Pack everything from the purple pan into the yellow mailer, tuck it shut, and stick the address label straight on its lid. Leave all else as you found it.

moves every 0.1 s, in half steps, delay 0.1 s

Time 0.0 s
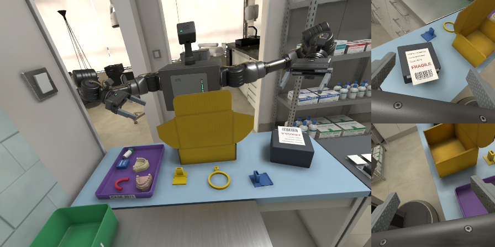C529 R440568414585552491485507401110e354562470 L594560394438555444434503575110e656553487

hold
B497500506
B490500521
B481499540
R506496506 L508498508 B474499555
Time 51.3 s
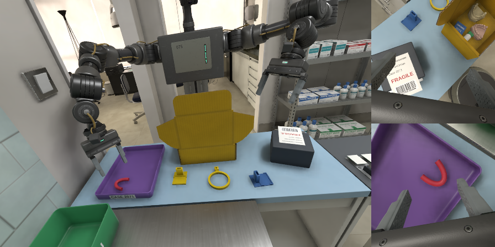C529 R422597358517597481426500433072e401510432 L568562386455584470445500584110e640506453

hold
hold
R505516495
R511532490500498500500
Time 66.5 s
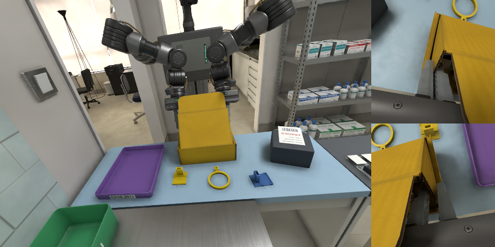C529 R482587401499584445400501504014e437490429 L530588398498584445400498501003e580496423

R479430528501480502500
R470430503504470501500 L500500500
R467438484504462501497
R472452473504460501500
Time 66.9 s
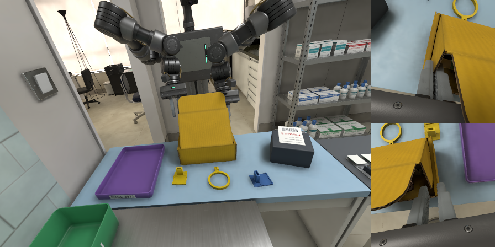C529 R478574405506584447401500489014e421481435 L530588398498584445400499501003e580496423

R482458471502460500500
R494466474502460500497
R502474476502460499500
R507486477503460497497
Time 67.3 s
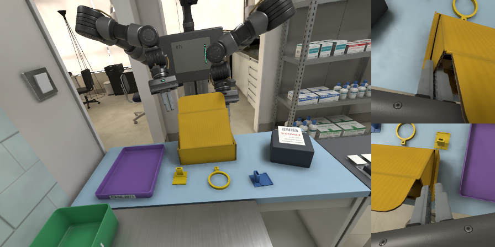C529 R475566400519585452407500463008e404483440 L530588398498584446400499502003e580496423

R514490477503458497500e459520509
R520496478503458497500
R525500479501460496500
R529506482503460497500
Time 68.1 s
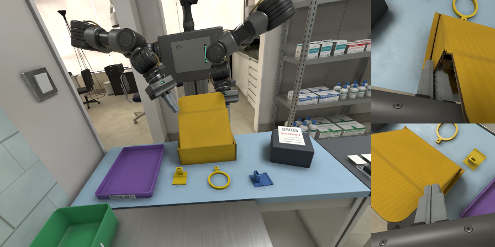C529 R484566392545585474441507420000e400493437 L530588398498584446400499501003e580496423

R541520485503460495500
R541518485503460495500
R541518485503460495500
R541518485503460495500
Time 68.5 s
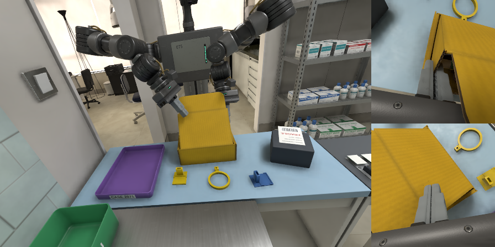C529 R492570388554584490466510407000e407497433 L530588398498584446400499501003e580496423

R540520487503460495500
R537522490501464494500
R531524497501470494500
R519522507501482496500
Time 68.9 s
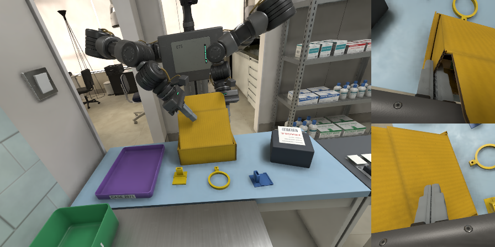C529 R500574386557582506492513401000e418501428 L530588398498584446400499501003e579496423

R507516512 L500502500500500500511
R499510512
hold
hold
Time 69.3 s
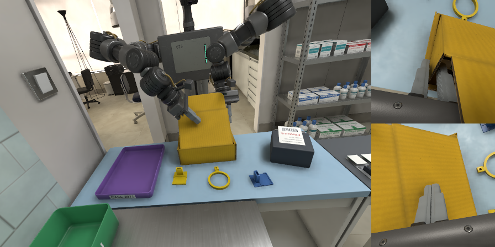C529 R501577388558581509497513401000e418503428 L530588398498584446400499502014e579496423

L500498502
L501488513
L502474525e489460512
L502460542e478432522
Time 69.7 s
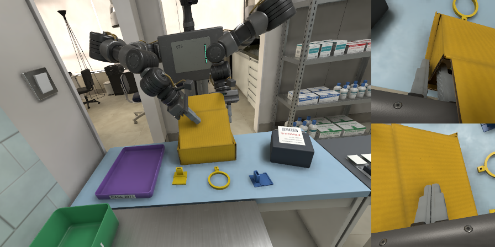C529 R501577388558581509497513401000e418503428 L530587399498584446400499501014e579493424

L507456549e479430526
L526466539e512454519
R500502502 L549480520e550478514
R502512509 L570484508503504503500e596490519
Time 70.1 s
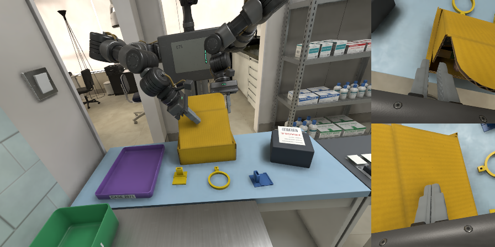C529 R501577388558581509497513401000e418503428 L533580407498584445400499502014e580483428

R504522517500500502500 L569480510507510506500
R504536528498500501500 L539472516512520509500
R503542530496500501500 L500466518518528512500e615516534
R500540525 L473464518519532515500
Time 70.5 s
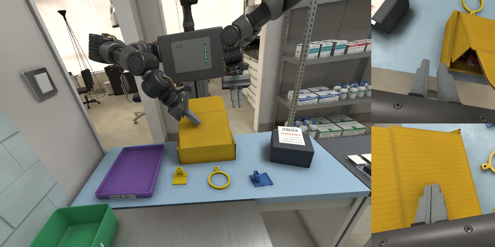C529 R502581391557581508497512401000e415506428 L544575409489586451401494511014e604483434

R499528514498500500500 L467464517519532515500
R498506500 L467464517521532515500
R498486483498500501500 L467464517521532517500
R498474458496500501500 L469462517521532517500
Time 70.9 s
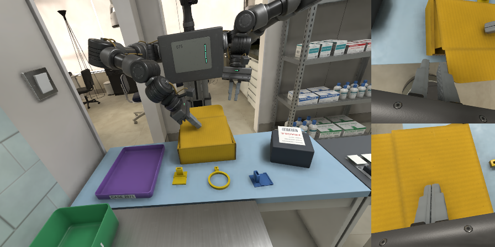C529 R502585393558581507497511401000e415507428 L537568413472590467406481530014e616486439

R499476436 L469462519519532517500
R499502418496500499500 L469462519519532515500
R504530415 L469464517519532515500
R517548428496500501500 L471462518521532515500
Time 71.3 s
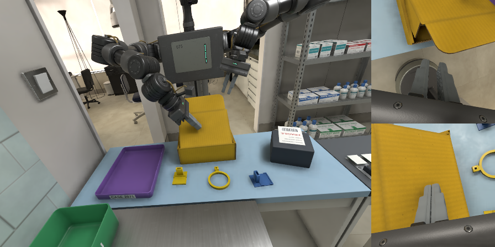C529 R501583381558582506497509400000e423508426 L531561417457589487418467546014e621488441

R531548446 L471462520521532517500
R543544467 L473464520519532517500
R546540478 L473468520518532519540
R541534483 L469474517518530519540e487512487
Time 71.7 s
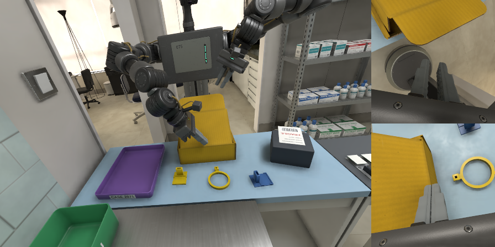C529 R508592371557582505497508400000e438516423 L526553420447584509434452557014e620490440

R532526487498500500500 L468482515518530519540e481514483
R518516492 L466488513518530519540
L466490514518532521540
L466492514518530521537
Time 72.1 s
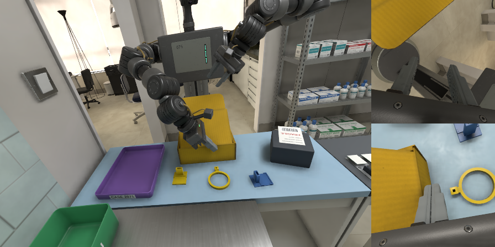C529 R513597368557582504497507400000e444520423 L520550423441574532454437562061e616494436

L468494513516530520500
L468496513515530522500
L469496511515530522500
L469496511518528521500
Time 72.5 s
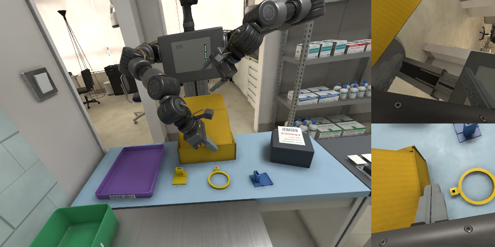C529 R513597368557582504497507400000e444520423 L513548426440561552478425562090e609500431

L471494510516528520500
L475496510514524518500
L482496508509518513500
L488498505506510508500
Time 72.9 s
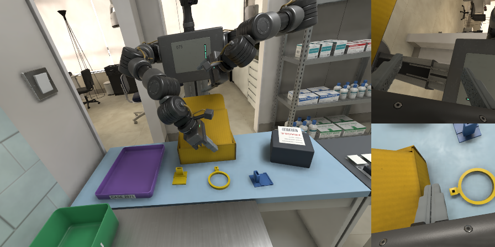C529 R513597368557582504497507400000e444520423 L508548428444547568498417556090e601504426

hold
hold
hold
R498504508 L502508492498500500500
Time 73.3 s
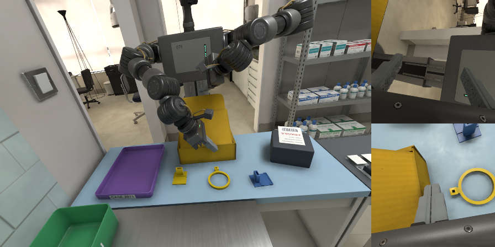C529 R513597368557582504497507400000e444520423 L507547428444544570502416554090e600504426

R497506512498502500500 L501516486
R497508514492502500500 L500528490
R498506508485502501500 L500536502
R499504504479500501500 L500544516490500500500
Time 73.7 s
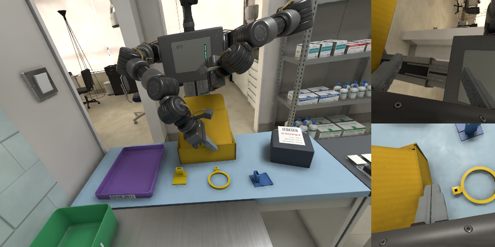C529 R513598370557582500496503400000e439519423 L507551426445545570502417555090e599506425

R501500502477500501500 L502550527478500499500
R501500502484498500500 L501556529469500501500
R501502502492498500500 L502556525467500500500
L502556519465500502500
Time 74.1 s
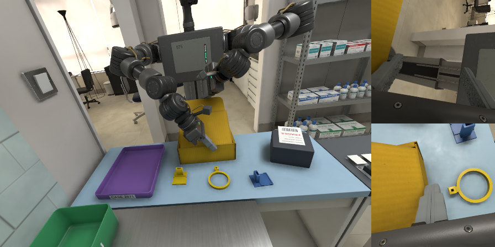C529 R513598370557582490496490401000e434518423 L507561432445554563502425566089e603506426

L503552513463500501500
L502552509461500501500
L501550502459500500500e507484506
L501550496459500500500
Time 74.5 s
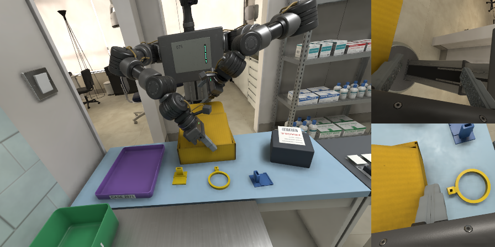C529 R513598370557582489496489401000e434518423 L507570436444568548503444583089e605504428

L500550492459500500500
L501552486459498500500
L501554480458500502500
L501556471458500502500
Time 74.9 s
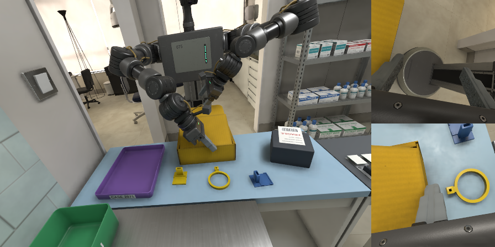C529 R512598369557581488496488401000e434518423 L507580436444578528503468595088e605504428

L500554465461500501500
L499550461465500500500
L500542455469500501500e491520494
L500526447479500501500e495512497
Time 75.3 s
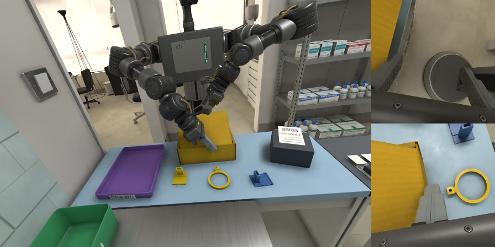C529 R513598370557582489496489401000e434518423 L507590430443582508504493600090e604509426

R503502505500500500500 L499510442487500501500e494504499
R501502502492500498500 L496500448
R501504502484500498500e481494502 L496498456
R502504500474500498500 L498500475494500501500
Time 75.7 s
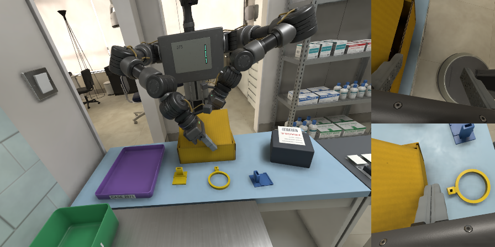C529 R513597370556582488497487401000e433517424 L507593421443582502504500600090e603510426

R500504500467500500500 L501502488487500501500
R500504500465500500500 L501506496479498501500
R500502502465500500500 L500508498471498501500
R500502502469500499500 L499512498467500500500
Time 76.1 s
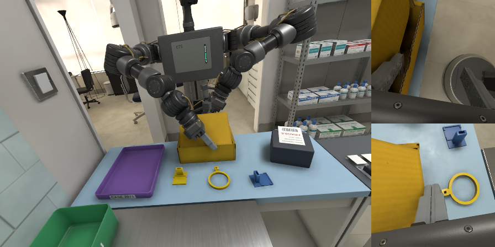C529 R513597370556578471497467406000e428515424 L507594419442582494503509600090e603511426

R500504502476500498500 L499510496467500500500
R500506500486500499500 L499506496477500501500
L499500498487500501500
hold
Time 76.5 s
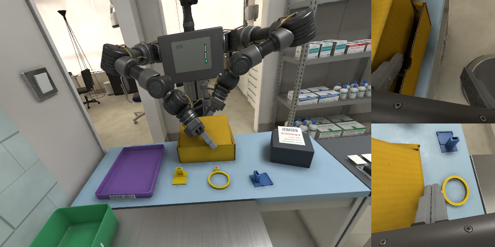C529 R513596370555574462498456410000e427515424 L507596419442579480503526596090e603514426

hold
L501496515
L503496531500500500460
L511494548503498503460
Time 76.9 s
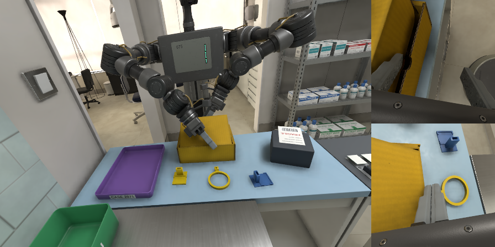C529 R513596370555574462498456410000e427515424 L507596421442579480503527596090e603513426

R500504500 L520496552508494508460
R499484496 L535498535515490514460e560522525
R499462494500502498500 L547500509522484520460e589530542
R495448511509510498500 L553498492527482523463e599534552
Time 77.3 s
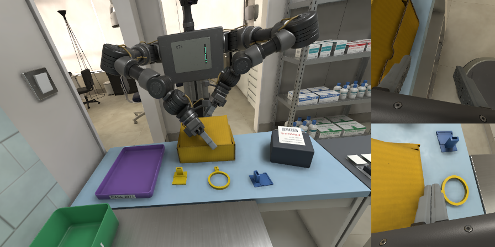C529 R513594369555574461497455411000e426513425 L512595428438576482497521598052e614517430

R491454539521518499500 L556500491529482523500e597534560
R488462559529522499500 L554500490529482523500e587532560
R487468563531524497500 L552498488527482523500e578526560
R485472562533524500500 L553498486527482523500e572524562
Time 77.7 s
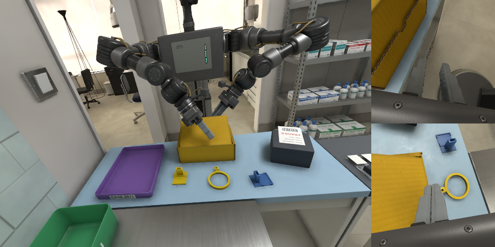C529 R511585377552578466486469406000e423505426 L523595426428569488482499598022e632523442

R487474565533524500500 L553500486527482523500e562522560
R489470563533524500500 L553500484527482523500
R489478565533524500500 L555500484527482523500
R490498557525518500500 L554498482527482523500
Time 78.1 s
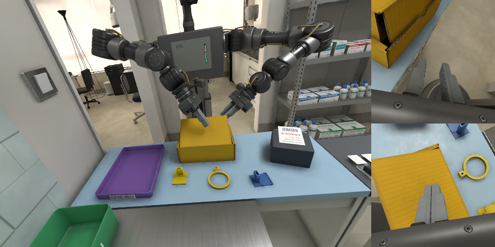C529 R509580389548584476469490405000e420499428 L533595423420559490472478593022e643527453

R493524548516512500500 L554498482527482523500
R498548534508506500500 L554498480527482523500
R501558523 L557498478527482523500
R504560519 L557498477527482523500
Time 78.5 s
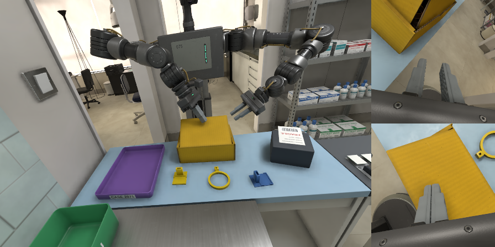C529 R507585398546587480462500408000e420504427 L544594420413547490466456583022e650531463

R506554518 L557498475527482525500
R506542516e512520495 L560498473527482525500
R503528513e505514497 L560498473527482523500
R502514509e502508499 L560498473527482523500
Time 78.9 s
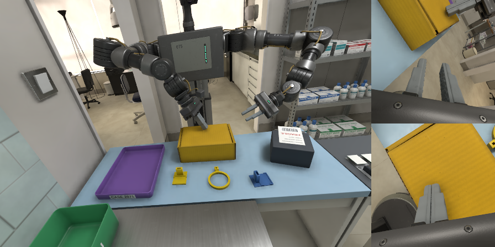C529 R508595401546587480462499408000e421508426 L556594414407535487466436569022e653534470

R501504504e498504500 L558498473527480523500
R498486501e500488502 L558498471527480523500
R493466496e492474506 L561498469527482523500
R475448476e474464512 L562498472527482523500
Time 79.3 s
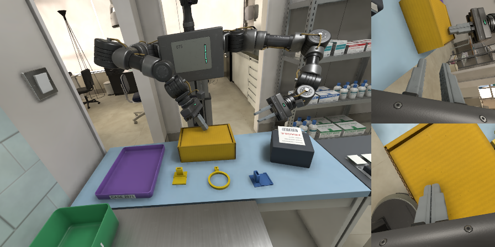C529 R508593402546587480462499408000e420507426 L568593409405523480470419550022e655537474

R452446458e463466516 L560498471527482525500
R437448446e452468519 L558498471527480525500
R433456445 L557500468527480523500
R444466452 L559498469527482523500
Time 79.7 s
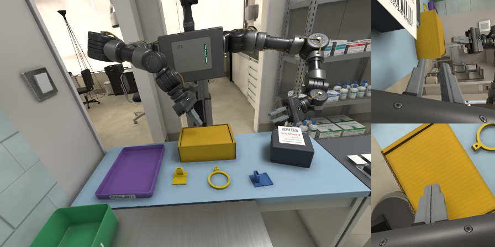C529 R499583394546587481462500408000e412501430 L580593403405512471479407530022e655542478

R458472461 L561498469527482523500
R478484478 L562500472527482523500
L558500473525482523500
L549500477520484519500
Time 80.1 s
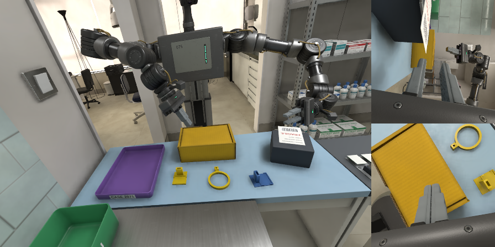C529 R492579387546587481462500408000e409499432 L592593397408504462491401510022e655548480

L538500480517488514500
L521500489510492509500
hold
hold
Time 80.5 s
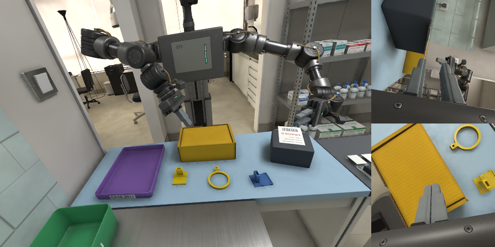C529 R492579387546587481462500408000e409499431 L599593394411500455500400500022e654551481

L500498500
hold
L493504496
L476516488
L461522483
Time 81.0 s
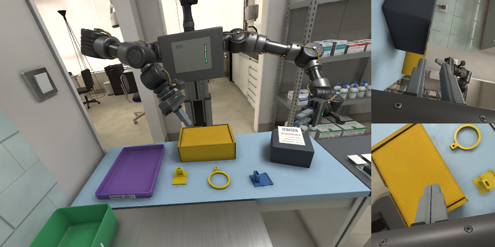C529 R492579387546587481462500408000e409499431 L598593393411500455500400500022e654552480

R498500500 L454518479
L458508480500502500494e484506472
L463502483
L476498488
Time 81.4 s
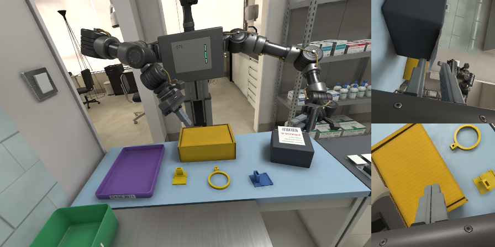C529 R492579387546587481462500408000e409499431 L590596389410500456500400500022e650554474

L489500495
L498500500500498500494
L500500500
L500500500500500500497
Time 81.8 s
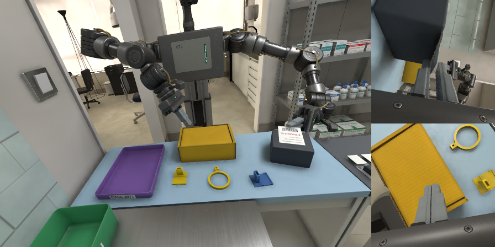C529 R492579387546587481462500408000e409499431 L587597388411500455500400500010e650554474

hold
L500500500500500500497
hold
hold
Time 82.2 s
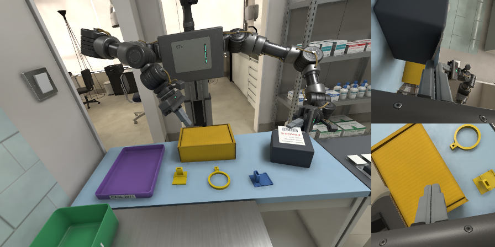C529 R492579387546587481462500408000e409499431 L587597388410500455500400500000e650554474

hold
L503486507
L502472511
L493452521
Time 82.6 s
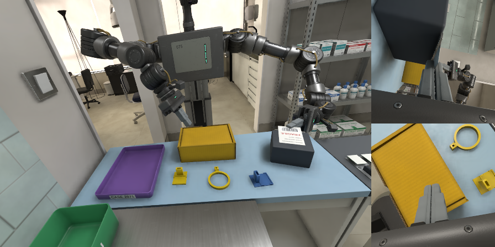C529 R492579387546587481462500408000e409499431 L587595388411500455500400500000e651552475

L474442525
L443446525500496498500
L414460523502492499500
L397480519502490500500
